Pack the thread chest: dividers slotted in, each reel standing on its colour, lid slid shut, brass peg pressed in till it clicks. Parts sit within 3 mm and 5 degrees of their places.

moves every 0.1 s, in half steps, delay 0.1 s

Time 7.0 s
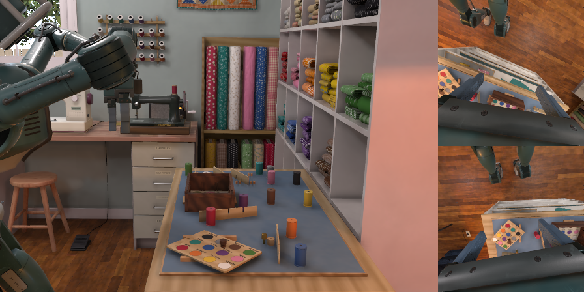C513 R443553547500600499480501598110e450508474 L418566621500600499480501598110e358497664

hold
B500501497
B501505490
B503510479
B504515469
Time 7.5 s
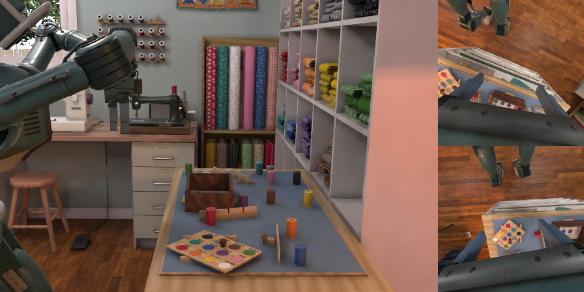C513 R443553547500600499481501598110e449508473 L419566621500600499481501598110e359497665

B505519459
B506523450
B508527442
B509530434
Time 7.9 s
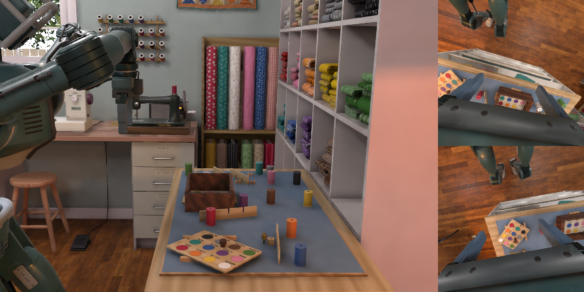C513 R444553544500600499494501600110e441508471 L430566621500600499494501600110e374497671

B510532429
B511535424
B511536421
B512537419
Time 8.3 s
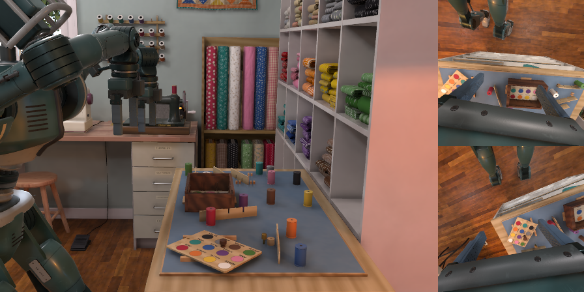C513 R445553540500600499516501599110e427508469 L448566618499600499516501599110e403497679

B512537418
B512537419
B511536422
B510534425
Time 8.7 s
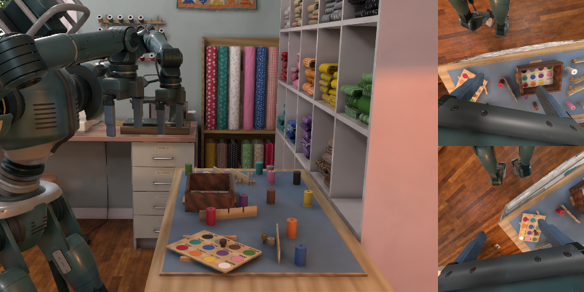C513 R445553535499600500539501592110e410508470 L466566610499600499539501592110e437497679

B509531430
B509529437
B508526444
B506522453
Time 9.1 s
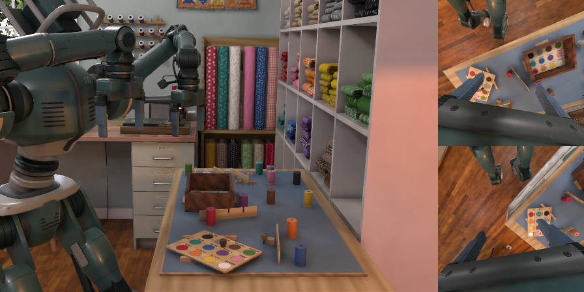C513 R444553530499600500557501582110e396508474 L480566600499600500557501582110e467497673

B505517462
B503513471
B502509481
B501504492
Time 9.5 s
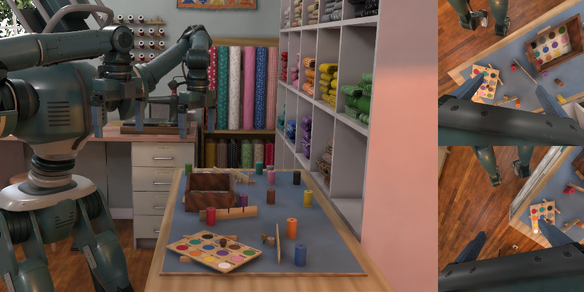C513 R443553528499600500565501576110e389508478 L486566593499600500565501576110e483497667

hold
hold
hold
hold
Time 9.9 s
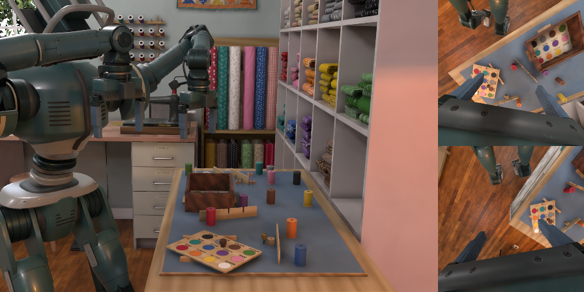C513 R443553528499600500566501575110e388508478 L487566593499600500566501575110e485497666

hold
R500508500e500508500 L500508500e500508500
R500522500e500522500 L500522500e500522500
R500540500e500538500 L500540500e500536500
R500550500e501546498 L500550500e503544499
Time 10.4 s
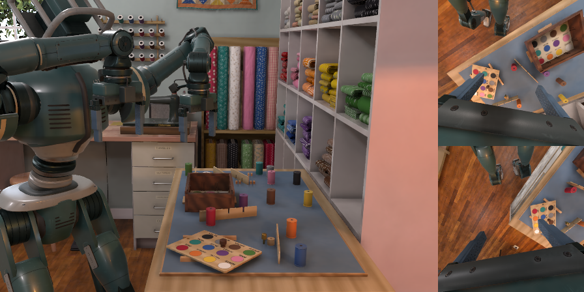C513 R443556528499600500566501575110e388510478 L487569593499600500566501575110e485499666

R500550500e501546498 L500550500e503544499
R500546500e500544500 L500546500e503542499
R500540500e500540500 L500540500e500540500
R501538498e500540500 L500538500e500540500
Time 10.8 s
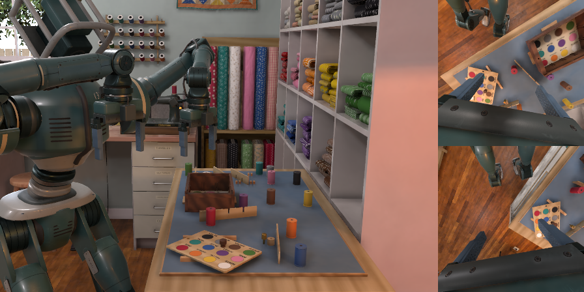C513 R443567528499600500566501575110e388520478 L487580593499600500566501575110e485508666

R501536498e500538500 L500536500e500540500
R500528500e499534502 L500528500e497536501
Re499520504 L500514500e496524500
hold
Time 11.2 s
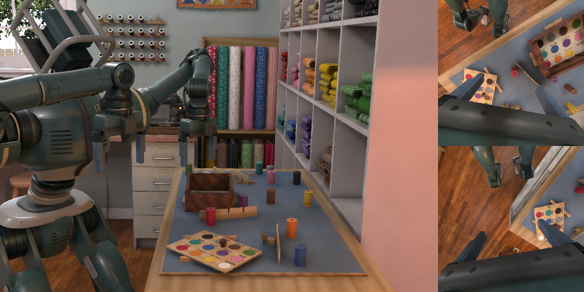C513 R443574528499600500566501575110e388528478 L487587593499600500566501575110e485516666

R500500500
L500500500
hold
hold
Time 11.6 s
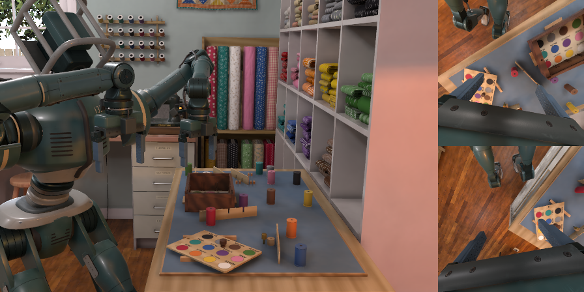C513 R443573528499600500566501575110e388528478 L487587593499600500566501575110e484517666

hold
L503500503500498500500
L508498507500494500500
L513498512499490497500e493502512
L516496513499488497500e490500515
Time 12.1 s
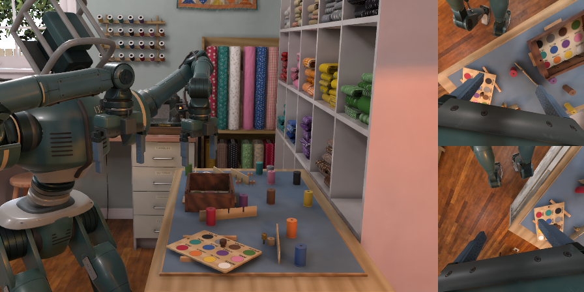C513 R443573528499600500566501575110e388529478 L488586594499600500564501577110e484518667

L517496517499486497500e488502519
L520496521497484497500e486508524
L521496523497480497500e484510528
L524496527496478499500e483512527
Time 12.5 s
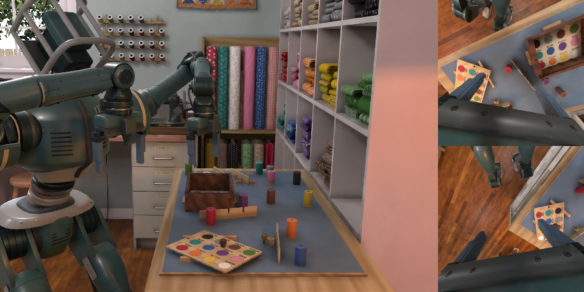C513 R443573528499600500566501575110e388528478 L492586598501600498555501584110e482519671

L525498529496476499500e481514531
L523500533496476499500e481518531
L523500533496474500500e483522532
L522502532495474502500e483526532
